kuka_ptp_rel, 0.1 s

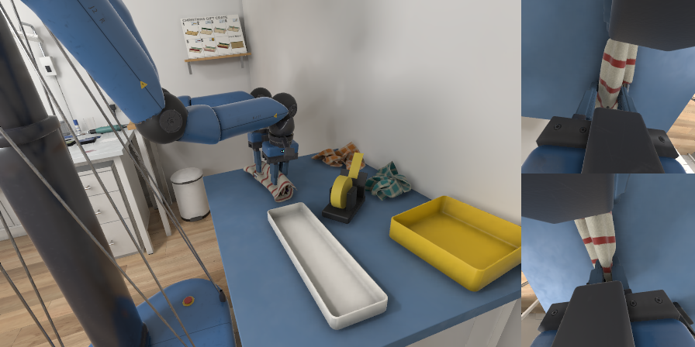R joints -26 16 72 9 -90 -71, 470 10 36, -9 13 -99, 99 12 -7, 17. L joints -10 7 86 9 -94 -73, 459 117 35, -6 -15 -99, -99 -12 7, 40. Torso joints 753. Base. Camera 275 -688 397, 18 89 -42, 97 -24 -10

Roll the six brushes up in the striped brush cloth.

R: PTP_REL {A1 0.00, A2 -0.02, A3 0.05, A4 0.00, A5 -0.02, A6 0.00}
R: GRIP(8.4)
L: GRIP(48.1)
